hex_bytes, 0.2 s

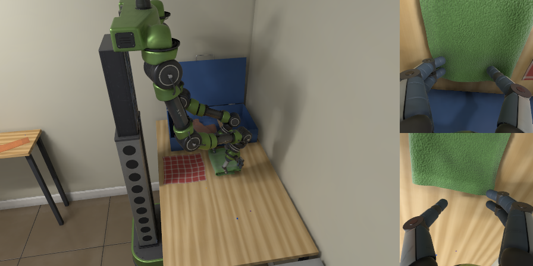R 179 1126 1196, 8 99 7, 87 -11 47, 71, tips 0 -44 146, 12 44 147, -12 45 147. L 129 1157 1399, 1 100 -5, -99 0 -16, 77, tips 0 47 145, 12 -46 147, -12 -47 147. Base. Camera 1963, -1 59 81, 100 1 0

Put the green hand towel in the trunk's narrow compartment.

8A57AA80E8187F19466C98007DC80080082680080080080080080080080080080061C80080080080080080080080C7FC800800800
